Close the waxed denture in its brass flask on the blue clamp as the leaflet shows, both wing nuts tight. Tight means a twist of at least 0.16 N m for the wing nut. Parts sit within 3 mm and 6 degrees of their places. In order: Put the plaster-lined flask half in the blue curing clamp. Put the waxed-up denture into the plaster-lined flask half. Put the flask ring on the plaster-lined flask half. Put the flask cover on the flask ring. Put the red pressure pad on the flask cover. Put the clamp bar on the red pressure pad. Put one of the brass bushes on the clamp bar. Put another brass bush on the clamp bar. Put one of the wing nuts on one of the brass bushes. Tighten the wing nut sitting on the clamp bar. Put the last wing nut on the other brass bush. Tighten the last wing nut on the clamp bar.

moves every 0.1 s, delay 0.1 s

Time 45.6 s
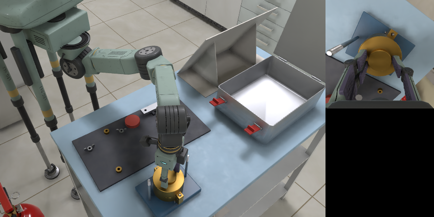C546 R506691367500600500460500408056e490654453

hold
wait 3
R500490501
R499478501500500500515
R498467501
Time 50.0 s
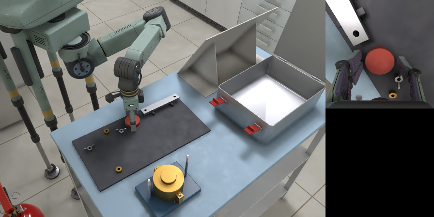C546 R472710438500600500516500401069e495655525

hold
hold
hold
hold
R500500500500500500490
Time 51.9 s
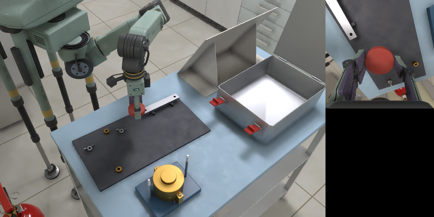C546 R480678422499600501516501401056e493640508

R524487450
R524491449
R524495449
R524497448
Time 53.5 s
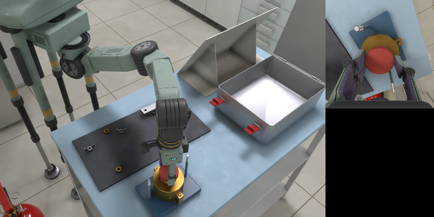C546 R506686367500600500516500401056e488648453

hold
R500502499
R499504499
R499505500
R500505500
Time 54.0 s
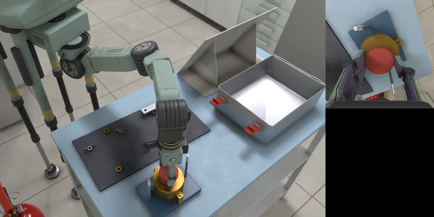C546 R505687367500600500516500401056e488649453

R500505500
R500505500
R500505500
R500505500
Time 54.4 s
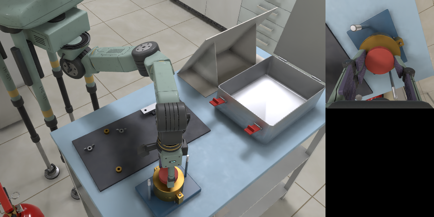C546 R505689367500600500516500401056e489650453

R500503500
hold
hold
R500502500500500500513
hold
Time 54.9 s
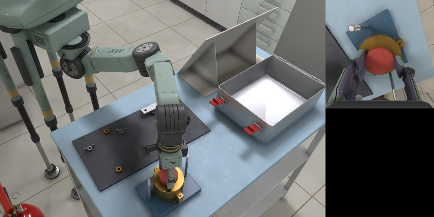C546 R505690367500600500516500401056e489650453

hold
R500500500
hold
hold
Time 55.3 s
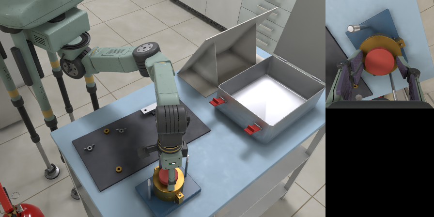C546 R506691367500600500516500401069e489651453

hold
hold
R500489500
R500477500500500500475
R499467502
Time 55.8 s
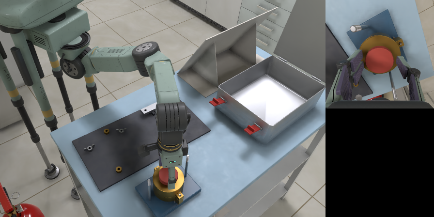C546 R506688367500600500516500401069e489650453

R500463505
R499468514500499500500
R497476524500498500500
R497485538500496500500
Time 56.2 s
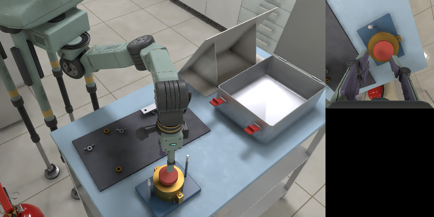C546 R505673371500600500517500401044e486643453

R496493548500495500500
R496498553501494501500e513490557
R495499554501494501500
R495501553501493501500
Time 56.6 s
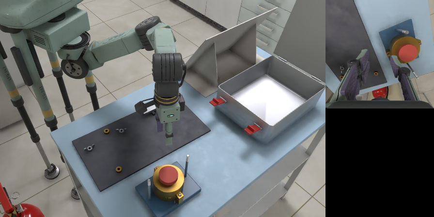C546 R503670392501600500525499403044e491638474

R495502554501492501500
R495503554500492501500
R495505554500492501500
R495508554501492501500
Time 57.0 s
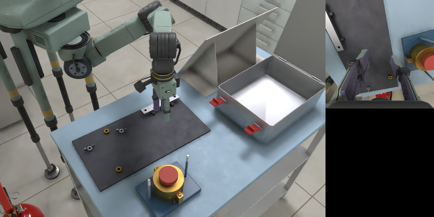C546 R501671416501600499536499407044e493637499

R495510553501492501500
R495514553501492501500
R495518551501493501500
R496524547501493501500e485514546
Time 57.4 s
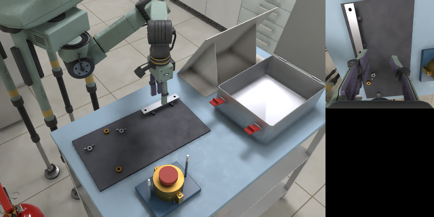C546 R499676439501600499546499411044e489640522

R497529542501494501500e485516542
R497533532501495501500e489518533
R498534521500496501500e493517523
R499528511e497514514
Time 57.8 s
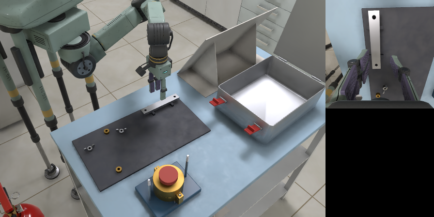C546 R497689455500600500554500416044e483647541

R499521505500498501500
R500511501
hold
hold
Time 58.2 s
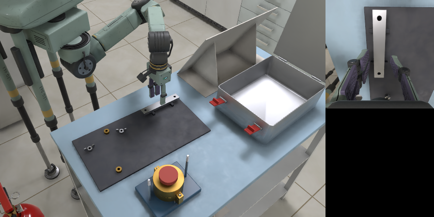C546 R497697457500600500556500417044e482651545

hold
R499507501
R499514501501501500500
R499518500
R500517500
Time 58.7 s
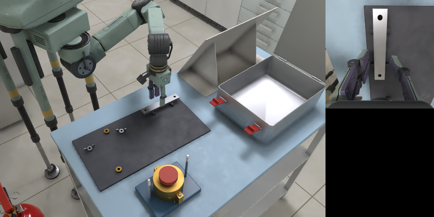C546 R497700457500600500555500417044e483653545

R500514500
R500510500
R500505500
hold
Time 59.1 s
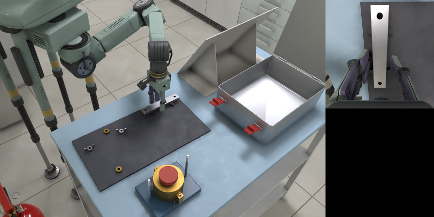C546 R497706457500600501555501416044e484655545

hold
R500500500500500499472
hold
hold
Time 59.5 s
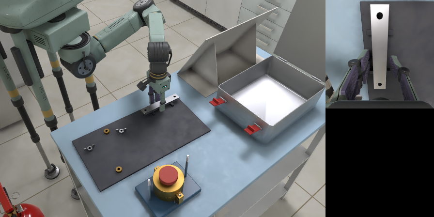C546 R497706457500600501555500416040e483655546

hold
hold
hold
hold
